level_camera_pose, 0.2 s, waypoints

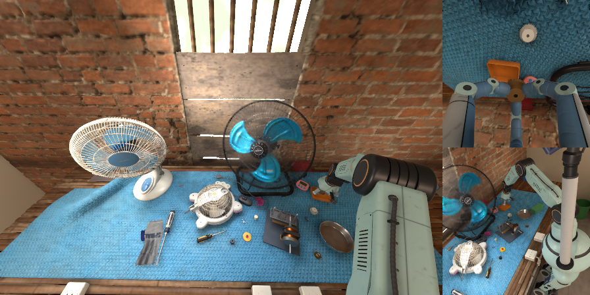R 579 712 527, 22 93 31, -75 -4 66, 22, tips 0 -19 131, 16 9 132, -16 9 132. Base. Camera 1569, 0 60 80, 100 0 0
R645678382522593531425496566022t500500500i500500500m500500500 B500500500

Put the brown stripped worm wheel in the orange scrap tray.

R655680389526589537424495565007t500506497i491494494m509495494
